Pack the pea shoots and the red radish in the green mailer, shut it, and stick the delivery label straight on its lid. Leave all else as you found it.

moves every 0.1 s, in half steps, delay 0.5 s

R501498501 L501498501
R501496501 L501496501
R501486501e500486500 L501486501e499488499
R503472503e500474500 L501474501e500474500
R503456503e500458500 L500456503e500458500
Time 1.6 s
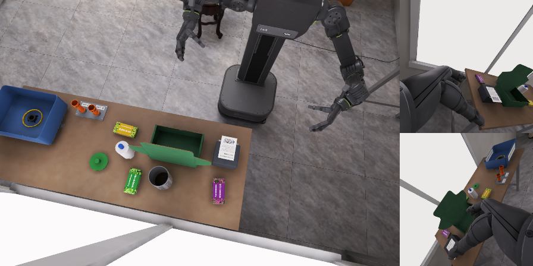C571 R490686399543535417414544474080t513490603i518589604m503590605r489590602l476588586e469702501 L617729348411544509507493600080t513510603i518411604m503411605r489410602l476412586e691751422

R501442504e500444500 L501442504e500446497
R500432503e500434500 L501432504e499440496
R501430501e500432500 L501430501e499438496
R501434501e500434500 L501434501e499438496
R501438501e500438500 L501438501e499440499
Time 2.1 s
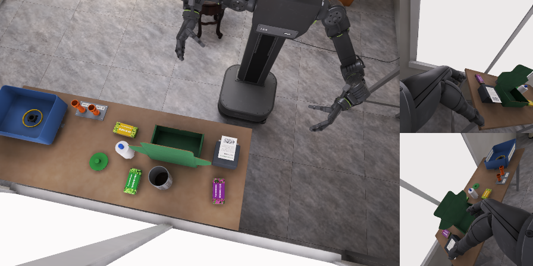C571 R490684399543535417414544474080t513490603i518589604m503590605r489590602l476588586e469698501 L617727348411544509507493600080t513510603i518411604m503411605r489410602l476412586e691748422

R501440501e500440500 L501440501e500442500
R501440501e500440500 L501440501e499442499
R503442503e500442500 L501444501e500444500
R503442503e500442500 L501444501e500444500
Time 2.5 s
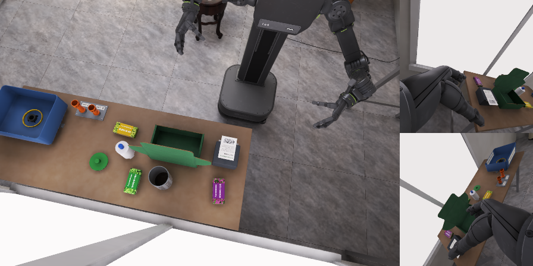C571 R490674399543535417414544474080t513490603i518589604m503590605r489590602l476588586e469688501 L617717348411544509507493600080t513510603i518411604m503411605r489410602l476412586e691738421

R503444503e500444500 L501444501e500444500
R500444503e500444500 L501444501e499444501
R500440503e500440500 L501440501e499442499
R500442503e500442500 L501442501e497444500
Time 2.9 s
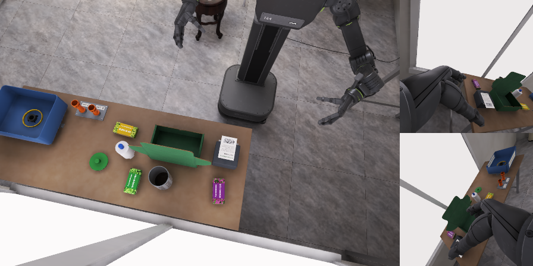C571 R490665399543535417414544474080t513490603i518589604m503590605r489590602l476588586e469679501 L617708348411544509507493600080t513510603i518411604m503411605r489410602l476412586e691729421

R503440503e500440500 L501440504e500442500
R503444503e500444500 L501444504e499444501
R503450503e500448500 L501450504e498446504
R501464501e500462500 L501464501e498458504
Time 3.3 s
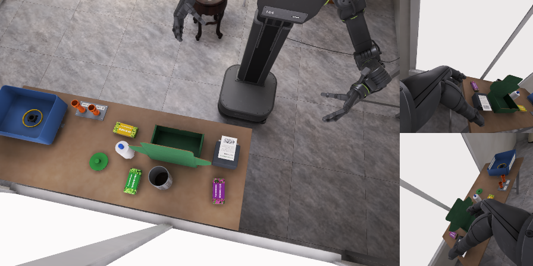C571 R490656399543536417414544474080t513490603i518589604m503590605r489590602l476588586e469670501 L617699348411544509507493600080t513510603i518411604m503411605r489410602l476412586e691720421

Re500476500
hold
L501496501
hold
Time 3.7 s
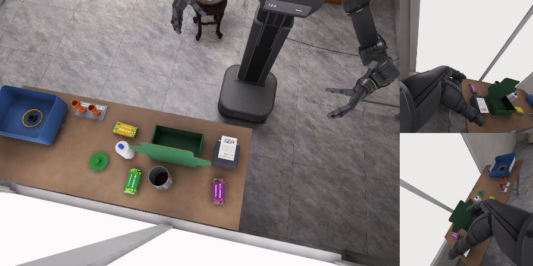C571 R490647399543535417414544474080t513490603i518589604m503590605r489590602l476588586e469662501 L617690348411544509507493600080t513510603i518411604m503411605r489410602l476412586e691711421

hold
hold
R503500503500498503500
R503510503504494507500
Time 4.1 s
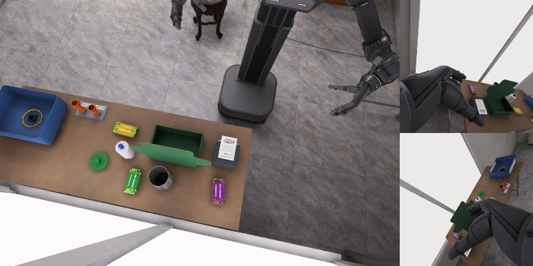C571 R490644399543535417414544474080t513490603i518589604m503590605r489590602l476588586e469659501 L617687348411544509507493600080t513510603i518411604m503411605r489410602l476412586e691708422

R503526500508486515500
R503544500513478520500
R504562499518470529500
R507580502522460536500
R511598503525450545500
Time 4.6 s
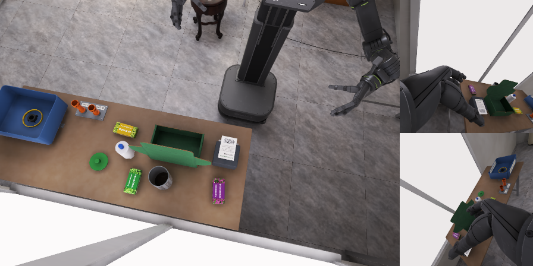C571 R490644399543536417414543474080t513490603i518589604m503590605r489590602l476588586e469659501 L617687348411544509507493600080t513510603i518411604m503411605r489410602l476412586e691708422

R515612508527440551500
R521626511529430555500e504548499
R525636515527418559500e506554500
R530644521526408561500e509560498
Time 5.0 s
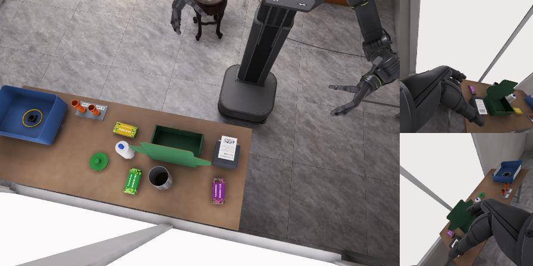C571 R490653399548549427413534465080t513490603i518589604m503590605r489590602l476588586e469662502 L617687348411544509507493600080t513510603i518411604m503411605r489410602l476412586e691708422

R537650529524400562500e510558502
R544652533520392560500e513560499
R551652538513386559500e516560499
R556648541507380556500e518562499
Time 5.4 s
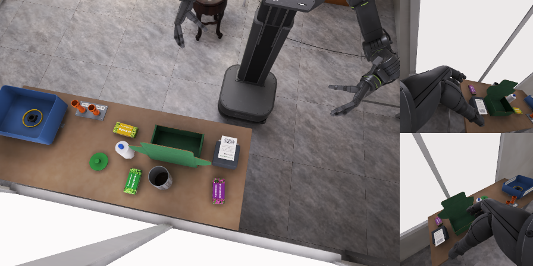C571 R493673401552573454422517439080t513490603i518589604m503590605r489590602l476588586e470670502 L617687348411544509507493600080t513510603i518411604m503411605r489410602l476412586e691708422

R560644542500378551500e520560501
R564636544494376546500e523560501
R567626541488376541500e523558498
R572614540484380536500e524558497
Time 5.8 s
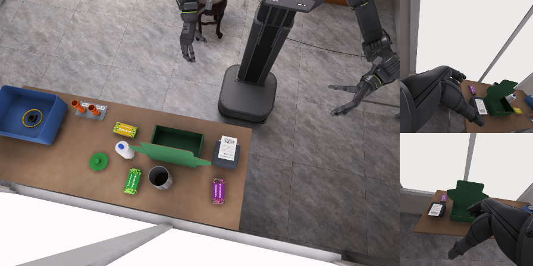C571 R499697406540591491462507408080t513490603i518589604m503590605r489590602l476588586e472680502 L617687348411544509507493600080t513510603i518411604m503411605r489410602l476412586e691708422

R573602536479386530500e524554497
R573590533475394526500e524550497
R571578530472402520500e526546498
R567566526472412514500e523540498
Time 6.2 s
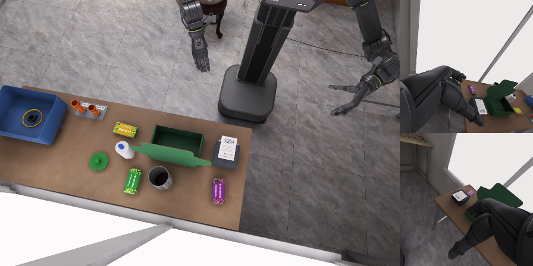C571 R508720413514599508526504403080t513490603i518589604m503590605r489590602l476588586e475689502 L617687348411544509507493600080t513510603i518411604m503411605r489410602l476412586e691708422

R561554523474424510500e521536497
R554542518477436507500e519530497
R545532516481450506500
R533522513484462504500
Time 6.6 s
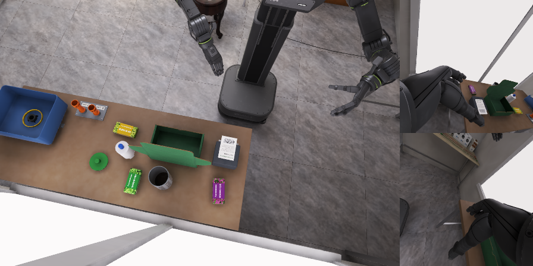C571 R518735418496600499575502434080t513490603i518589604m503590605r489590602l476588586e479697502 L617687348411544509507493600080t513510603i518411604m503411605r489410602l476412586e691708422

R521514508
R511506506496488501500
hold
hold
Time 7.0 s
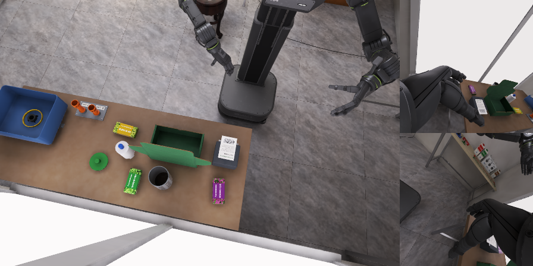C571 R527743420494598484594500466080t513490603i518589604m503590605r489590602l476588586e482702502 L617687348411544509507493600080t513510603i518411604m503411605r489410602l476412586e691708422

hold
hold
hold
hold
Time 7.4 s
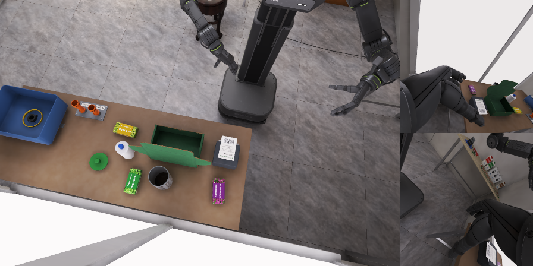C571 R530745420495598479597500476080t513490603i518589604m503590605r489590602l476588586e483703502 L617687348411544509507493600080t513510603i518411604m503411605r489410602l476412586e691708422

R501498504
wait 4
B502498500
B505494500
B510489500
B516484501
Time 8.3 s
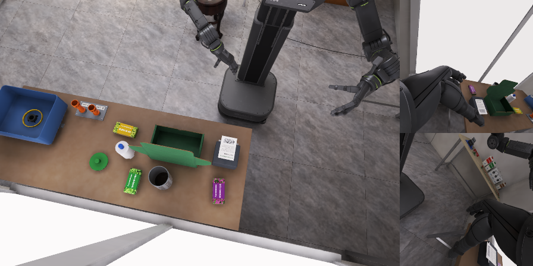C571 R530745421495598479597500476080t513490603i518589604m503590605r489590602l476588586e483703502 L617687348411544509507493600080t513510603i518411604m503411605r489410602l476412586e691708422

R494502500499500499500 B521478501
B526473501
B530468501
B535464501
B538460501
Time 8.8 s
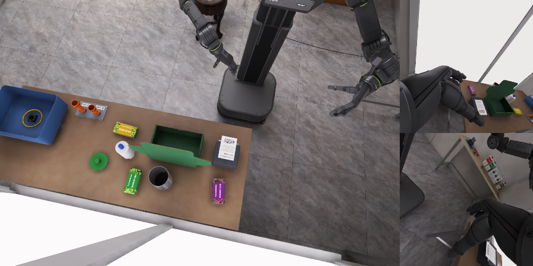C571 R527744419494598479597501476080t513490603i518589604m503590605r489590602l476588586e478703499 L615687346411544509507493600080t513510603i518411604m503411605r489410602l476412586e686708419

B542457501
B545453502
B548450502
B550448502
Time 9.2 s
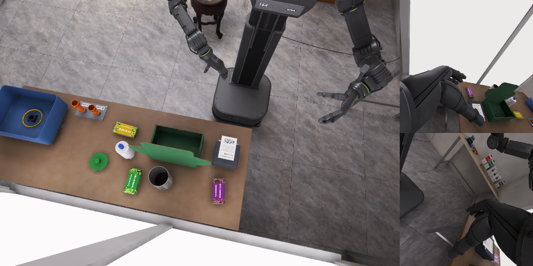C571 R515745412495598479597500476080t513490603i518589604m503590605r489590602l476588586e468703493 L603687339411544509506493600080t513510603i518411604m503411605r489410602l476412586e676708413

B551447502
B552445502
R501498501 B553445502
B553444501
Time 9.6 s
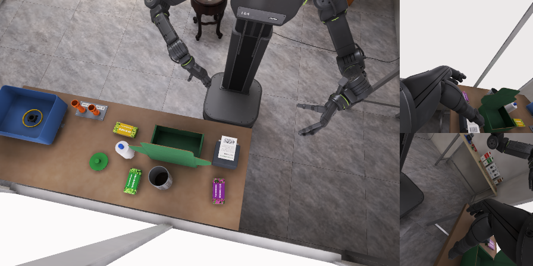C571 R494745399495598479597500476080t513490603i518589604m503590605r489590602l476588586e447703481 L583687327411544508506493600080t513510603i518411604m503411605r489410602l476412586e655708401

B553445501
B552446502
B551448502
R503498503 B549449502
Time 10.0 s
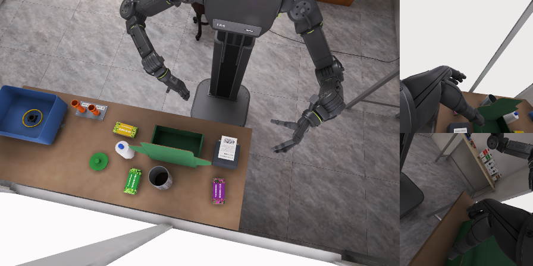C571 R465745382495598479597500477080t513490603i518589604m503590605r489590602l476588586e414703461 L554687310411544508505493600080t513510603i518411604m503411605r489410602l476412586e623708383

B546452501
B543455502
B540458501
B536462501
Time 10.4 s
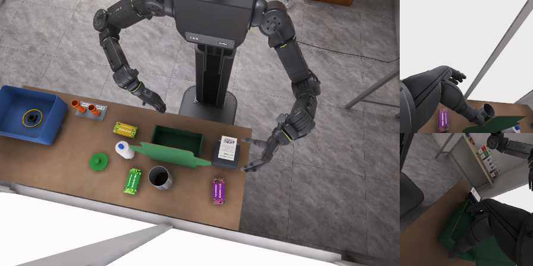C571 R439745365495598479597500478080t513490603i518589604m503590605r489590602l476588586e387703444 L527687294411544507505493600080t513510603i518411604m503411605r489410602l476412586e597708367

B532467501
B527471501
B523476501
B518481501
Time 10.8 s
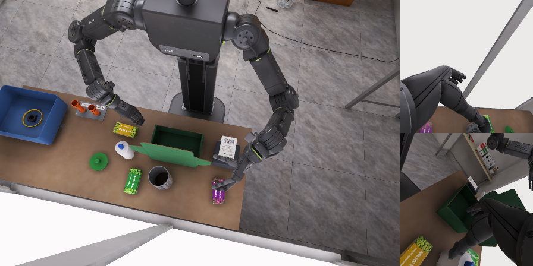C571 R416745351496598479598500478080t513490603i518589604m503590605r489590602l476588586e365703430 L505687280411544507504493600080t513510603i518411604m503411605r489410602l476412586e575708354

B513487501
B508492500
hold
hold
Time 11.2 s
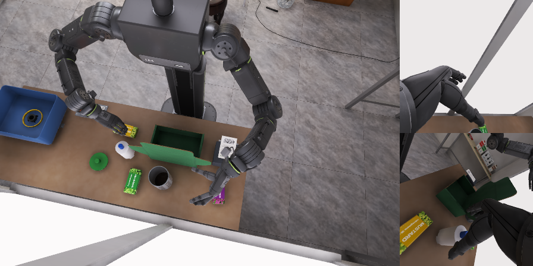C571 R400745341496598479598500478080t513490603i518589604m503590605r489590602l476588586e350703421 L490687271411544507504493600080t513510603i518411604m503411605r489410602l476412586e561708346

hold
hold
hold
hold
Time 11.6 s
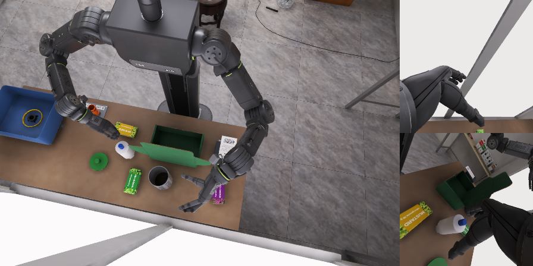C571 R395745338496598479598500478080t513490603i518589604m503590605r489590602l476588586e346703418 L484687267411544507504493600080t513510603i518411604m503411605r489410602l476412586e556708343

hold
hold
hold
R502500490t500504501i500496501m500496500r500496500l500497502 L507512505493506495500t500497501i500504501m500504500r500504500l500503502
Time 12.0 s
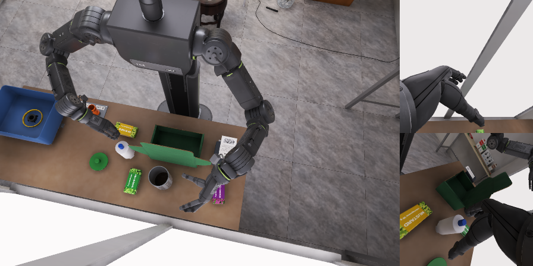C571 R395744338495598478598500478080t513490603i518589604m503590605r489590602l476588586e346703418 L485687268410544507504493600080t513510603i518411604m503411605r489410602l476412586e556708343

R501504477i500495501m500495500r500495500 L511528503488514490500t500495502i500503501m500502500r500505500
R503506459t500501500i500499500m500499500 L520546504480522483500t500479504i500510503m500506501
R504508448t500509502i500496501m500496500 L525560504474528478500t500498500i500502500m500503500r500502500
R506510438t500501500i500499500m500499500 L529566506471530475500t500487502i500508501m500505500
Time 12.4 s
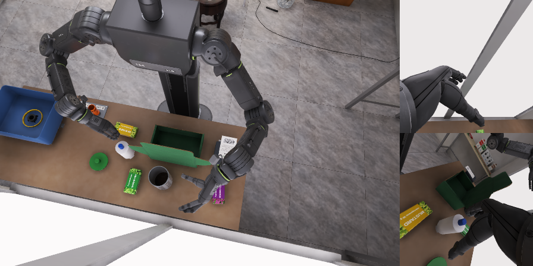C571 R395745338495598479598500478080t513490603i518589604m503590605r489590602l476588586e346703418 L484687267410544507504493600080t513510603i518411604m503411605r489410602l476412586e556708343

R509514432i500499500m500498500e520528433 L531568507470532473500t500508498i500496499m500500499
R512518430e516520429 L531568507470532473500i500495499m500499500
R515522430e519520429 L529568508469532474500
R517526433 L528570507469532474500
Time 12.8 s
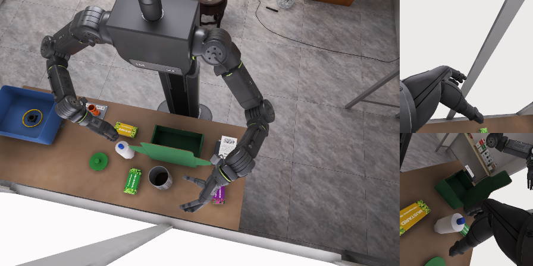C571 R395745334495598479598500478080t513493604i518585605m503586605r490585602l476585587e348706413 L486691268414549510511499599071t513499606i518417606m503415606r490415602l476415587e557708345

R520530436 L528570507469532474500
R525534439 L529570508470532473500
R528538442 L529570508470532473500
R530540443 L528570510470534473500
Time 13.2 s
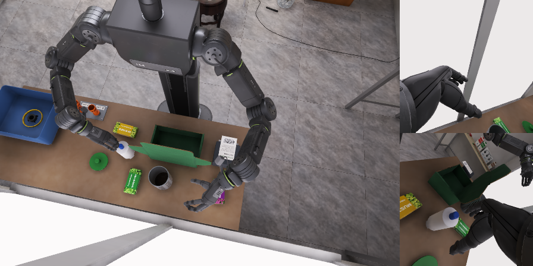C571 R396748323496598479598500478077t513494604i518584605m503584605r490585602l476585588e350710403 L491702269424563515529512595074t513503605i518417606m503416605r490415602l476415588e559709347

R530540443 L528568510470534473500
R531540445 L528570510470534473500
R531540445499498501500 L528570510470532473500
R531538445 L528570510470532473500
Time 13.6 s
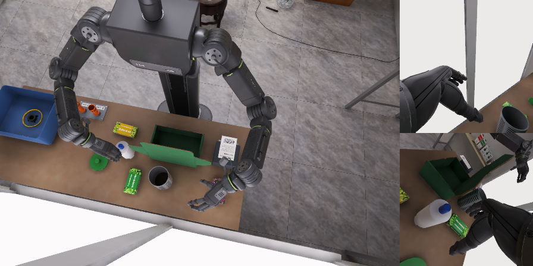C571 R399753313496598479598500478077t513494604i518584605m503584605r490585602l476585588e356714393 L496714269436575515547522586077t513506604i518416606m503415605r490415602l476415588e559710349

R534538445 L528570510470532473500
R534536445 L528570510469532474500
R534536445 L528570510469532474500
R534536445 L526570511469534474500
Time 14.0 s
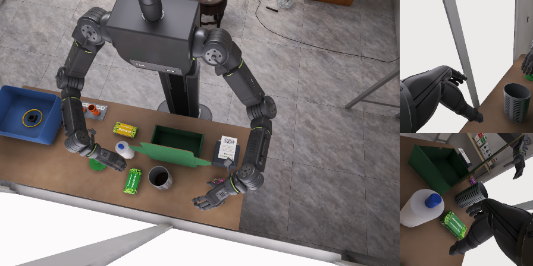C571 R403759305496598479598500479077t513494604i518584605m503584605r490585602l476585588e361717387 L500724270448584513562527574077t513506604i518416606m503416605r490415602l476415588e559710350

R532536446 L526570511470534473500
R526540454 L529570511470532473500
R520542466 L529572511470532473500
R512540481 L529572511470532473500
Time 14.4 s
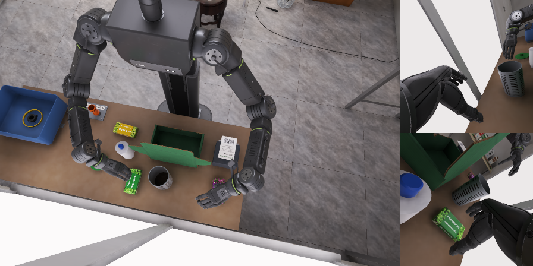C571 R408765296495598479598500479077t513494604i518584605m503584605r490585602l476585588e368719378 L505736271462592507577528557077t513506604i518416606m503416605r490415602l476415588e559711351

R508532490 L528572513470532473500
R503522497 L528570513469532472500
L528572513469532472500
L529572511469532474500
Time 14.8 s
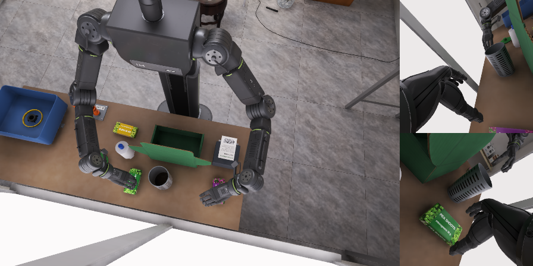C571 R414772286495598479598500479077t513494604i518584605m503584605r490585602l476585588e377720368 L511748272477597495591524535077t513506604i518416606m503416605r490415602l476415588e559712352

L529576511471532475500
L524576511475526479500
L515574508482518484500
L508554506
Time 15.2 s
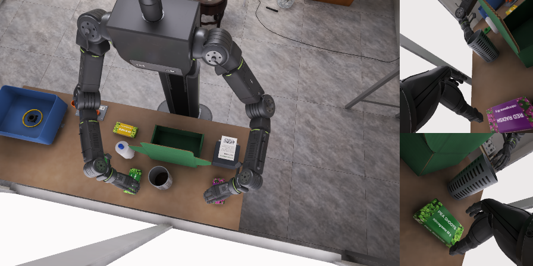C571 R415777284495598479598500479077t513494604i518584605m503584605r490585602l476585588e380720367 L516760273489598482598514516077t513506604i518416606m503416605r490415602l476415588e559713354

hold
L500510503499502499500
hold
hold
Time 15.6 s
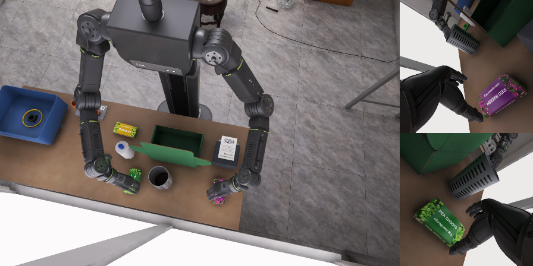C571 R415777284495598478598500479077t513494604i518584605m503584605r490585602l476585588e380720367 L520772274497595468600503498077t513506604i518416606m503416605r490415602l476415588e557715356

hold
hold
hold
L500496503
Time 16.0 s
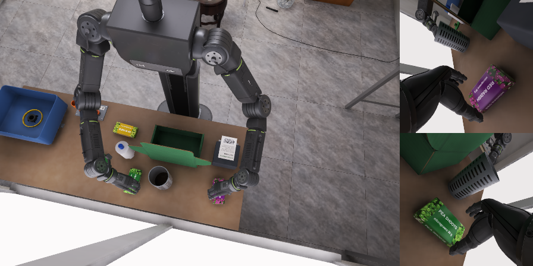C571 R415777284495598478598500479077t513494604i518584605m503584605r490585602l476585588e380720367 L521777274498594466600500495077t513506604i518416606m503416605r490415602l476415588e556716356

L498496504
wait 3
R500514503 L499514501
R498530504 L499528501
R498544504 L497544503
R499548501 L497548503
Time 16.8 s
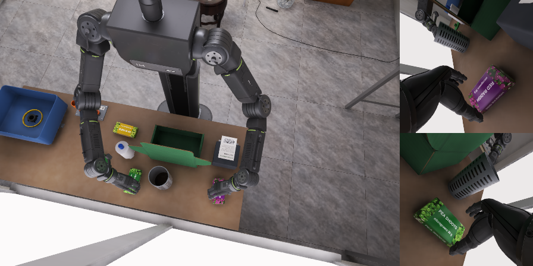C571 R415777284495598478598500479077t513494604i518584605m503584605r490585602l476585588e380720367 L521777274498594466600500495077t513506604i518416606m503416605r490415602l476415588e556716356

R499548501 L498550504
R500544503 L498544504
R498532504 L498530504
R498518504
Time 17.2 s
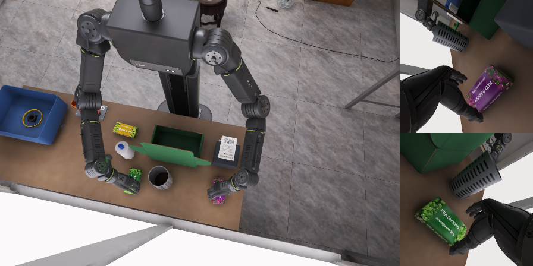C571 R415781284495598478598500479077t513494604i518584605m503584605r490585602l476585588e381720366 L521781274498594466600500495077t513506604i518416606m503416605r490415602l476415588e554717355

L499504501
Rt500504500i500497500m500497500r500497500l500498501 Lt500497500m500502500r500503500l500502501
Rt500506500i500494500m500495500r500495500l500496502 Lt500495500i500502500m500505500r500505500l500504502
Rt500506500m500495500r500495500 Lt500495500r500505500
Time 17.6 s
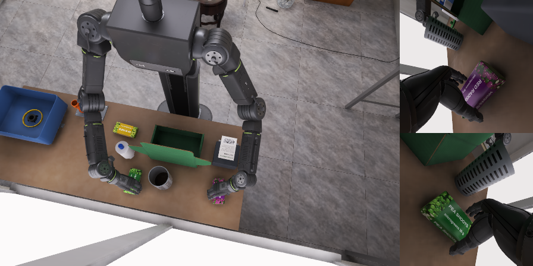C571 R415788284495598479598500479077t513494604i518584605m503584605r490585602l476585588e385721365 L521788274498594466600500495077t513506604i518416606m503416605r490415602l476415588e551719354

Rt500506500i500495500m500495500r500495500l500497501 Lt500495500i500502499m500505500r500505500l500503501
Rt500506500i500495500m500495500r500495500l500496502 L500498503t500495500i500503499m500505500r500505500l500504502
Rt500506500i500494500m500495500r500495500 Lt500495500i500503500m500505500r500505500
Rt500506500i500495500m500495500r500495500l500495502 Lt500495500i500505500m500505500r500505500l500505502
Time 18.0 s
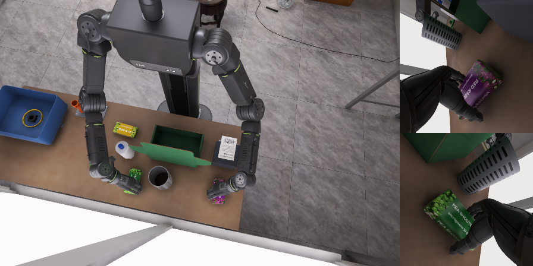C571 R415789284495598478598500479071t513498604i518581605m503582605r490582602l476583588e385721365 L521789274498594466600500495073t513503605i518416606m503417605r490418602l476417588e550720354

Rt500505500i500494500m500495500r500495500 Lt500495500i500505500m500505500r500505500
Rt499500500i500499500m500495500r500495500l500496501 Lt500495500m500505500r500505500l500504501
Rt500504500i500498500m500500499r500495500l500494500 Lt500501500i500505500m500500499r500501500l500505500
Rt500510500i500497500r500499500 Lt500501500i500505500m500499500r500499500
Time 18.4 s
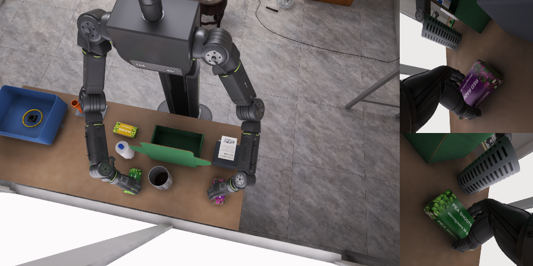C571 R415789284495598478598500479058t513505604i518574605m503576605r490576602l476579590e385721365 L521789274498594466600500495062t513497604i518420605m503424605r490424602l476421590e550720354

Rt500516499i500494500m500499500 Li500505500l500504500
Rm500497500 Lt500498500i500501500m500501500r500501500l500501500
Ri500492500m500496500l500499500 Lt500492500i500501500m500502500r500501500
Lt500487500i500504500m500503500
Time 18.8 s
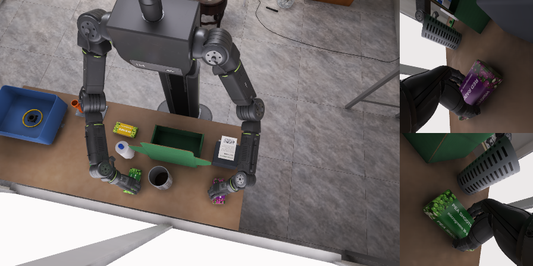C571 R415789284495598478598500479055t513504604i518572605m503572605r490571602l477572592e385721365 L521789274498594466600500495056t513495604i518426605m503427605r490428602l477427592e550720354

Rm500496500 Lt500486500i500506500m500503500r500502500
R499494501 L499496501t500488500i500507500
R493470504 L499486501t501488499i500508500m500505499l500501500
R481444506 L499472501
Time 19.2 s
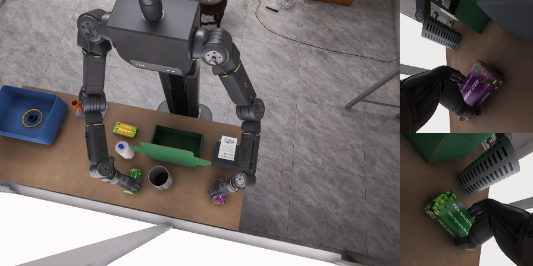C571 R415789284495598478598500479053t513507604i518573605m503573605r489573602l477569592e385721365 L521789274498594466600500495056t513496604i518428605m503427605r490427602l477430592e550720354

R447432516 L499456501500502500500
R411436527 L497442500
R381452536 L495432494500506500500
R368468542 L491426487500508500500
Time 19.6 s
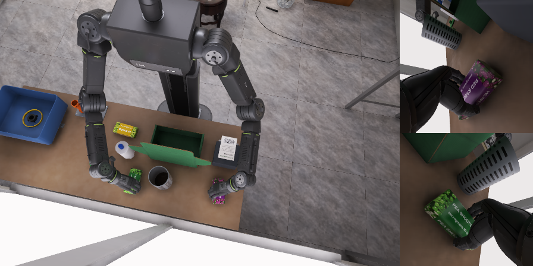C571 R415788284495598478598500479053t513507604i518573605m503573605r489573602l477569592e385721365 L521789274498594466600500495053t513493605i518428605m503427605r489427602l477430592e550720354

R367474556 L488424478500510500500
R376472572 L486426472500512500500
R391468591 L486426470500514500500
R404466609 L486426470500514500500
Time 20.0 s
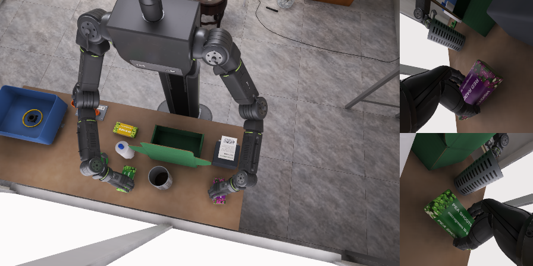C571 R407779286495597478598500479053t513507604i518573605m503573605r489573602l477569592e378720369 L520782274498594466600500494053t514493605i518428605m503428605r490428602l477431592e553718355

R421468621 L487430474500514500500t499488499r500502500e503470459
R435470627 L490438477500512500500e507464461
R448476615 L491450481499510501500e510464466
R460480596 L495462486499508501500e507470472
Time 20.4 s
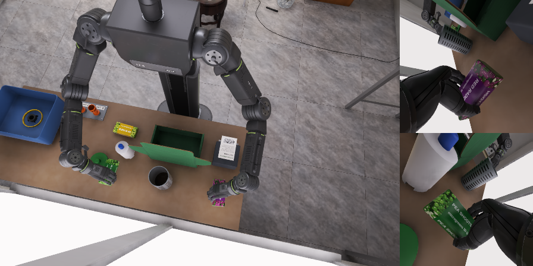C571 R385774297495597478598500479053t513507604i518572605m503573605r489573602l477569592e363717381 L518770270496594466599500488053t514493604i518428605m503428605r490428602l477431592e555714351

R476488563 L498476491
R488492535 L499486496
hold
hold
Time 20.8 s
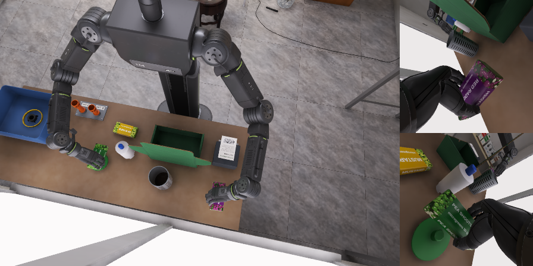C571 R373770315495597478598500479053t513507604i518572605m503573605r489573602l477569592e353712400 L516760266494594466598500481053t513494604i518428605m503428605r489428602l477431592e556709345

hold
hold
hold
hold
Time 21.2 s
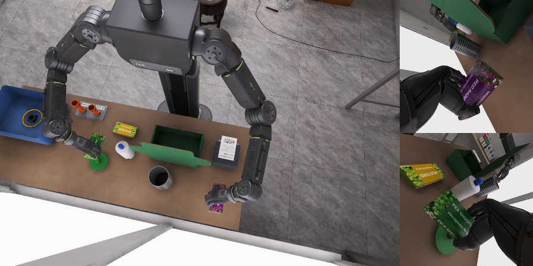C571 R370768323495597478598500479053t513507604i518572605m503573605r489573602l477569592e349709407 L516757264493594466598500479053t513494604i518428605m503428605r489428602l477431592e557707343

L501500501
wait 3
B499500500
B493502500
L501498504 B482506500
B468510501
R505494509 B455513501
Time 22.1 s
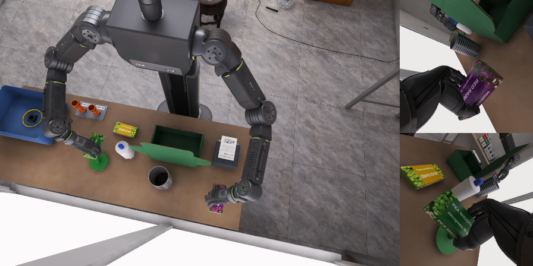C571 R370768323495598478598500479053t513507604i518572605m503573605r489573602l477569592e349709407 L516757264493594466598500479053t513494604i518428605m503428605r489428602l477431592e557707343

B445516501
L504496507500500500500 B440518501
B438519501
B439519501
